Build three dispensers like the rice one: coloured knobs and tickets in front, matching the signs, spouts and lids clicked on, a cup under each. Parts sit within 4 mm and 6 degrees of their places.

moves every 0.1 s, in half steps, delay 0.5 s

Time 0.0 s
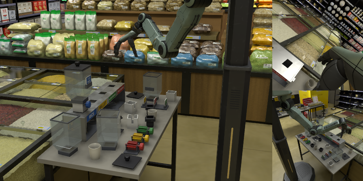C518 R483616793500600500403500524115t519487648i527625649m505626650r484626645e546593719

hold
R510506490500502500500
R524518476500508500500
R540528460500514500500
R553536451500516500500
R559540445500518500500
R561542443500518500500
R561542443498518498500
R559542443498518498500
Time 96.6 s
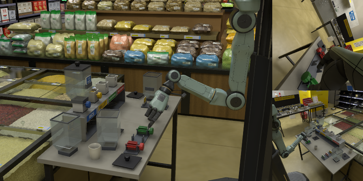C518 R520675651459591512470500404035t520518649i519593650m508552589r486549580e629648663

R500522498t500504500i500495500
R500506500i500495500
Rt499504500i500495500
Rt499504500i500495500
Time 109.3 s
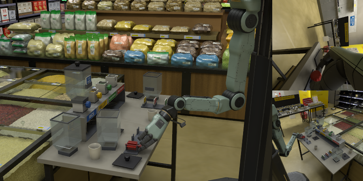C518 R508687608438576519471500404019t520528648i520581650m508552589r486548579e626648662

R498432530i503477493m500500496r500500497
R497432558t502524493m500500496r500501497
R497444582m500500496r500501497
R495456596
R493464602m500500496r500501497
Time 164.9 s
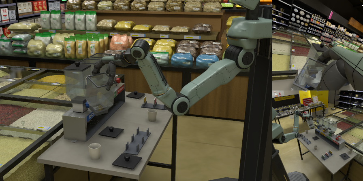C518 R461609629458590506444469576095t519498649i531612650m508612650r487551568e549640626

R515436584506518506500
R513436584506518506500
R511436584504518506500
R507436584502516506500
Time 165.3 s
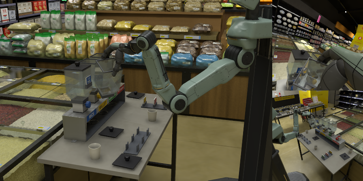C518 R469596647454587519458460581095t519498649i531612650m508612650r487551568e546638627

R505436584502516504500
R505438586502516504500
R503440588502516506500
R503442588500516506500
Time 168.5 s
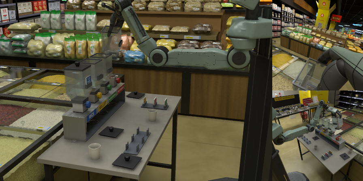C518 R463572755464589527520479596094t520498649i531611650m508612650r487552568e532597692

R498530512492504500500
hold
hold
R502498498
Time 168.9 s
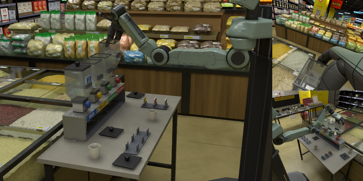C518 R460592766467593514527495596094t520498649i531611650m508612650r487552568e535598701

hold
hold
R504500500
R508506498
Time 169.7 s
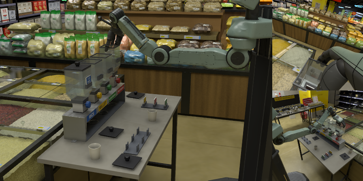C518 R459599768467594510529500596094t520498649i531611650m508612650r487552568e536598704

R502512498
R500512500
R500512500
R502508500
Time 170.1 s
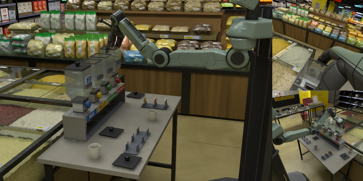C518 R460602768467594510529500596094t520498649i531611650m508612650r487552568e537601704

hold
hold
R500502500500500500500
hold
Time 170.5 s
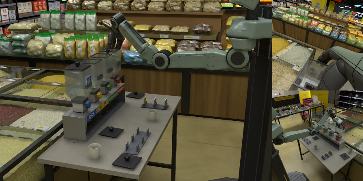C518 R460605768467594510529500596094t519498649i531611650m508612650r487552568e537604704

R500504500t500516502i500491501m500493500
Rt500505501i500497500m500498500
Rt500499500i500501500m500501500
hold
Ri500501500m500501500
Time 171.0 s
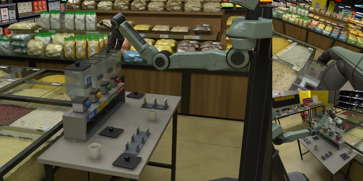C518 R460605768467594510529500596094t519498649i531611650m508612650r487552568e537605704

Rt499500500i500501500
Rt500498500i500503500m500503500
Rt500494500i500507500m500508500r500499503
Rt500491499i499505501m500510500r500499506
Rt500494499i499508499m500509500r500499506
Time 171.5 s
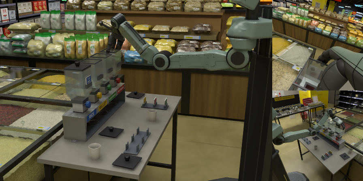C518 R461606768467594510529500596099t520496649i531613650m508613650r487552568e537605704

Rr500499506
Rm500502500r500498505
R500494498r500498505
R500470498
R500444500
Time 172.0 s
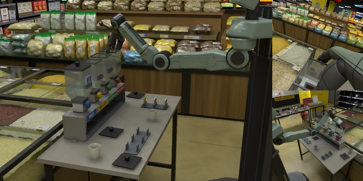C518 R460606768467594510529500596113t519489648i531620650m508621650r487551571e537606704

R500430500
R502434500
R500462500
R500488500
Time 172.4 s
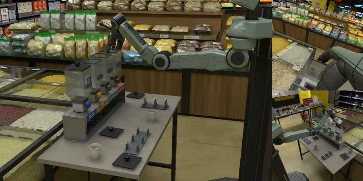C518 R460606768467594510529500596115t519487647i530625649m508626650r487549578e537605704

hold
hold
hold
hold
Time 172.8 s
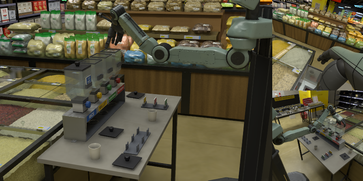C518 R460592768467594510529500596115t519487647i530625649m508626650r487548580e536593704

R500500498
R500498498
R500498498
hold
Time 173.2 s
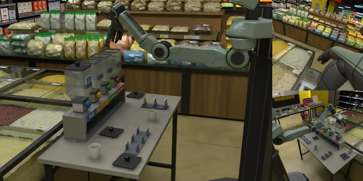C518 R460591768467594510529500596115t519487647i530625649m508626650r487548580e536592705

hold
hold
hold
hold
hold
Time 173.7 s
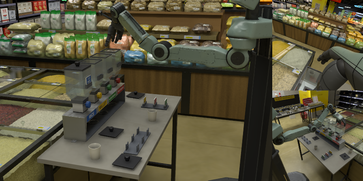C518 R460591768467594510529500596115t519487647i530625649m508626650r487548580e536592704

hold
R520494516500488496500t500506501i500495501m500498500
R540490534498474492500t500510501i500491501m500495500
R549490547498468492500t500512501i500489501m500492500
R551492549498466490500t500511500i500490500m500490500
R549504547498466490500t500510500i500490500m500489500
R547516545498466490500t500510500i500490500m500489500
R545538545500466490500t500510500i500490500m500489500
R541556546502466490500t500511500i500490500m500489500
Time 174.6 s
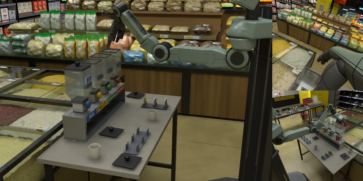C518 R464590771469595507520499598110t520493648i530620650m508624650r487548580e538594708

R536574542502468490500t500511500i500489500m500489500
R532584538502472490500t500510500i500489500m500490500
R526592534502474492500t500508500i500495500m500490500
R524594532502476494500t500502500i500495500m500495500
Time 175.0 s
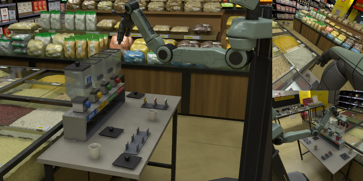C518 R476591781476597499494500600083t520506649i530606650m508610650r487548580e545599720

R522596530502478494500t500502500m500495500
R520596528502480494500m500499500
R518596528504480494500t500508499i500496499m500495499r500501498
R518596526504480494500t500501500i501500500m500499500r500501500
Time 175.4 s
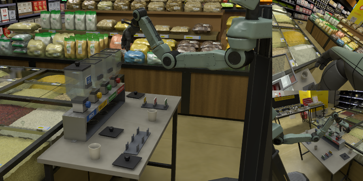C518 R484606791484599495470499595055t520520649i530592650m508596650r487548580e553612727

R518596526504480496500r500500501
R518596526504480496500i500502500
R520596526504482496500
R518596524504482496500
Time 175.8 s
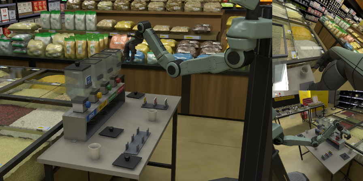C518 R489627797490599495453500588046t520523649i530588650m508589650r487548580e561626730

R518596524504480496500
R518594524504480496500
R516580520502484496500
R512562514502488498500
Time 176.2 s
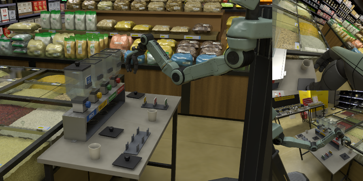C518 R493649804495600497440500580043t519525649i531587650m508588650r487549580e568637731

R506532508
hold
hold
R500500500
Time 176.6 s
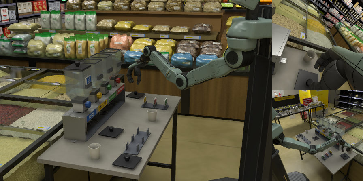C518 R497670809499600499428500570044t519525649i531588650m508588650r487548580e574644731

hold
R500502500t500502500i500499500m500498500
R498520500t500505500i500496500m500495500
R496538500502500498500t500505500m500495500
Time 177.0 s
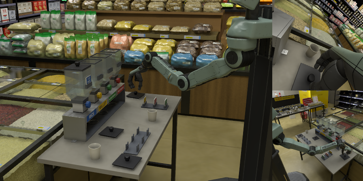C518 R499678811500600500425500566044t519525649i531588650m508588650r487548580e576645731

R496538500t500505500i500496500m500495500
R498528500t500504500i500496500m500495500
R500514498t500504500i500496500m500495500
Rt500504500i500496500m500495500
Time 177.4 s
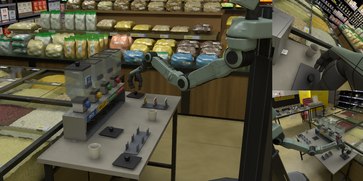C518 R499679812500600500425500566042t520526649i531587650m508587650r487548580e576645731

R500498500t500504500i500496500m500495500
Rt500504500i500496500m500495500
Rt500504500i500496500m500495500
Rt500499500i500496501m500500499
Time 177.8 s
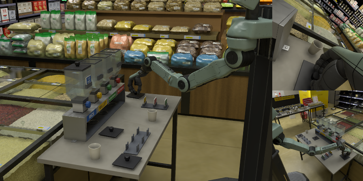C518 R498687812501600500425501566030t520532649i531581650m508580650r487548580e576647730

Ri500496500m500500499
Ri500494500
Rt500509498i500497499m500496499r500500499
Rt502521494i499493497m499491497r500500497
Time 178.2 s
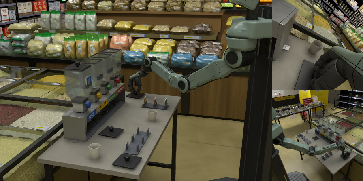C518 R498687812501600500425500566021t520535649i531576650m508575650r487548580e576647730

Rt503530490i498490495m499488495r500500496
R500496500t502523493i498490496m499490496r500500496
R500472500m500490496r500500497
R498442498500498500500r500500497
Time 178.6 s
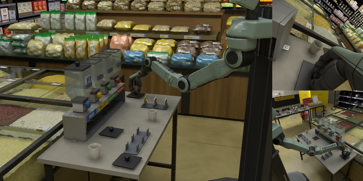C518 R498687812501600500425500566021t520534649i531572650m508575650r487548580e576647730

R494414494t502523492i498488496m500489495r500500497
R490400490498498500500r500501497
R482394488498496500500t503526491i498487496m499488495r500501497
R478396484t503529489i497485495m499486494r500501497
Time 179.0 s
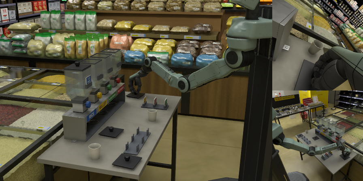C518 R498686811501600500425500566016t520538648i531573650m507573649r487549575e576647730

R476396480500496500500t503530489r500501497
R476398480
R476396480500496500500r499501498
R474398480
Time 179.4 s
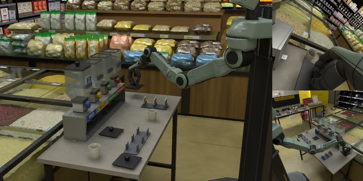C518 R496667810500600500424500565016t520538648i531573650m508573649r487549572e574642732

R474398480498498500500
R476398480498496500500
R476396480
R474396478500496500500
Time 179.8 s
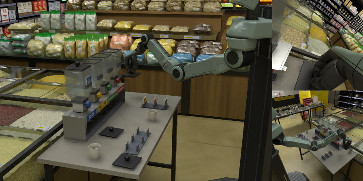C518 R491644806500600500422500563015t520538648i531573650m507573649r487550568e568631734

R472398478500496500500
R470400476500496500500
R466404470500496502500
R460410460500496502500
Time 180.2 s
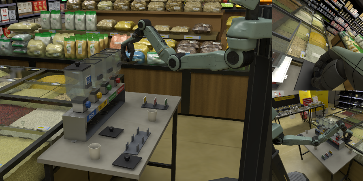C518 R486622802500600500421500561015t520539648i531573650m507573649r486551567e562615736

R451434443500496500500
R443460427502494500500
R441492417
R445510415502496500500
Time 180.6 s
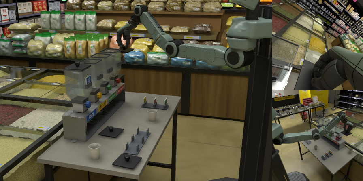C518 R479600796501600499419501558015t520539648i531573650m507573649r486551567e557595735

R455516425500496500500
R465512442500496500500
R482506470
R494502490
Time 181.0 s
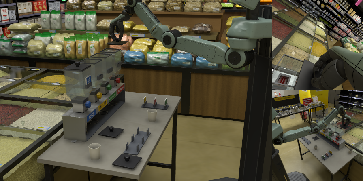C518 R468588783500600500417500555015t520539648i531573650m507573649r486551567e552580728

R500500500
hold
hold
R504502498502496500500
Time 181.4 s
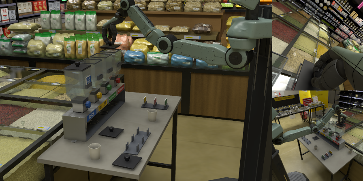C518 R459591768501600501415500553015t520539648i531573650m507573649r486551567e545585719

R508506498502494500500t502529489i497484494m500485493r500501500
R506510500
R502514502
R500516500500500500500
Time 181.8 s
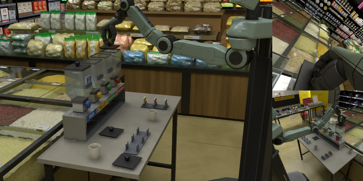C518 R459591768501600500415500553015t520539648i531573650m507573649r486551567e544586719

R500516500
R500518500
R500522500
R500526498
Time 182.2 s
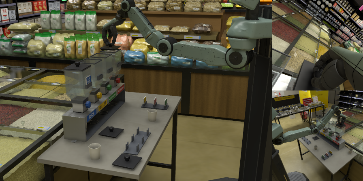C518 R460592768500600501414500551016t520538648i530574650m508573649r486552567e544589719

R500536500
R498544500t503530488m500486494
R498548500
R496548500
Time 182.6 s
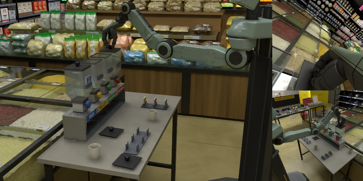C518 R460596768500600502414499551016t520538648i530573650m508573649r486552567e544592719

R496544502
R496530502
R496514500
R496498500
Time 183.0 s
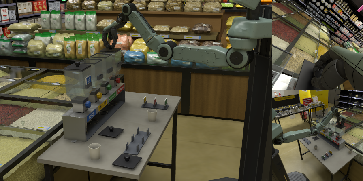C518 R460596768498600503414497551015t520539648i530574650m508573649r486552567e544595719

R498484500
R500482500
hold
R502494498
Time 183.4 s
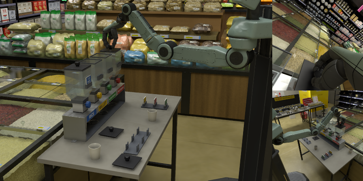C518 R460596768499600502414498551015t520539648i530574650m508573649r486552567e544595719

hold
hold
hold
R502502500t502523492i499488496m499489495
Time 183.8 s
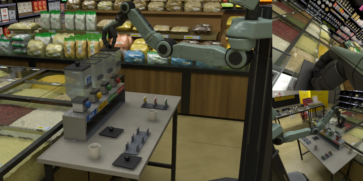C518 R460594768500600501414500551016t520539648i530574650m508573649r486552567e544591719

R502508500t501508498i500496499m500496499
R500510500t500499500i499500500m501500500
R500506498i499501500m500501500
R502502498i499501500
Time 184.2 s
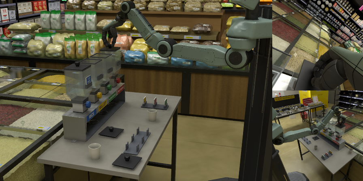C518 R460594768500600501414499551016t520539648i530574650m508573649r486552567e544591719

Rt500500499i500501500m500501500
Rt500498500i500503500m500503500
Rt499493500i500507500m500508500r500498503
Rt499490500i500510500m500512500r501497507
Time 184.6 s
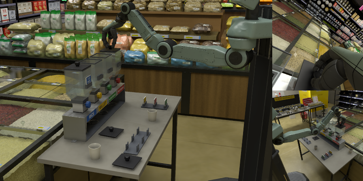C518 R460596768500600501414499551019t520536649i531575650m508574650r486552567e544592719

R500494500t500491500i500509500r501497508
R500474500502498502500i500505500r500499507
R502456496504498506500r500500505
R506462482506496512500r500500504
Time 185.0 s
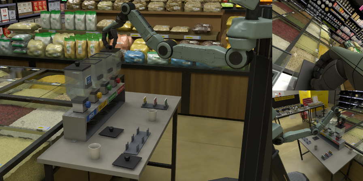C518 R460596768500600501414499551023t520535648i530578650m508577649r486552567e544593719

R508478466506494516500
R508488460508492518500
R511494448508492516500
R515500432506492514500
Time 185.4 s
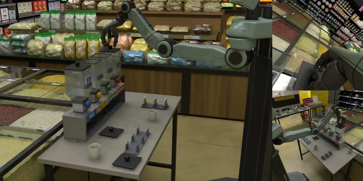C518 R460592768499600502413498550043t520525648i530588650m508588650r486548577e544591719

R515504420506492514500
R515512410506494514500
R515520400506494512500
R515524396506492510500
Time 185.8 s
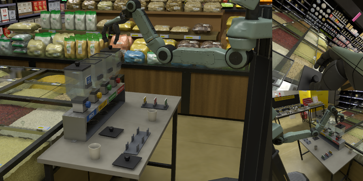C518 R461587761486599508412484546044t520525648i530588650m508588650r487548580e544600718

R513526394506492508500
R511530396504494508500
R511536398502494506500
R509540400502494504500
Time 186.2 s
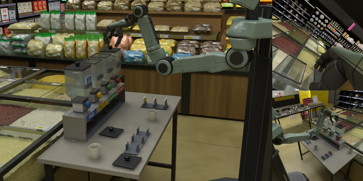C518 R464589743474596512413472540044t520525648i530588650m508588650r487548580e543616711

R507540406502494502500
R503526438
R500510476500498498500
hold
